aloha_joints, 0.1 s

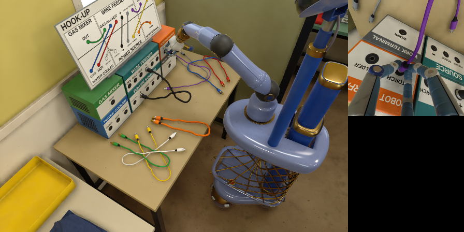R joints -31 43 -62 91 -114 -44 42, 685 -98 1008, 57 -6 -82, 10 100 0, 9, tips 0 -18 149, 5 8 146, -5 9 146. Torso joints 500. Base. Camera -34 956 1911, 36 -53 -76, -85 -52 -4
[-0.535, 0.742, -1.080, 1.593, -1.990, -0.760, 0.728, 0.06, 0.000, -0.018, 0.149, 0.005, 0.008, 0.146, -0.005, 0.009, 0.146, 0.500, 0.000, 0.000, 0.000]

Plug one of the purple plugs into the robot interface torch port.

[-0.522, 0.758, -1.074, 1.567, -1.987, -0.766, 0.737, 0.29, 0.000, 0.020, 0.124, -0.026, -0.020, 0.110, 0.028, -0.017, 0.110, 0.500, 0.000, 0.000, 0.000]
